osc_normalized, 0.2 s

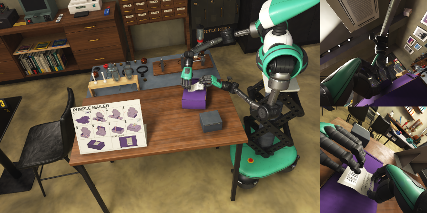R 546 -21 892, -1 -1 -100, 11 99 -1, 30, tips 15 24 125, 21 69 125, 5 70 125, -13 70 122, -28 72 110. L 461 -22 921, 94 -3 -34, -34 -1 -94, 36, tips 16 -18 124, 22 -69 126, 4 -69 125, -12 -70 122, -28 -72 110. Base. Camera 373 1442 2069, 20 -71 -67, -98 -16 -12

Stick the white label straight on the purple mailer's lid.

[0.000, 0.000, 0.000, 0.000, 0.000, 0.000, 0.37, 0.000, 0.000, 0.000, 0.000, 0.000, 0.000, -0.007, -0.002, 0.001, 0.000, 0.000, 0.000, 0.000, 0.000, 0.000, -0.113, 0.007, -0.019, -0.002, 0.030, 0.015, 0.31, -0.002, -0.015, 0.000, 0.000, 0.000, 0.000, 0.000, 0.000, 0.000, 0.000, 0.000, 0.000, 0.000, 0.000, 0.000, 0.000, 0.000, 0.000]
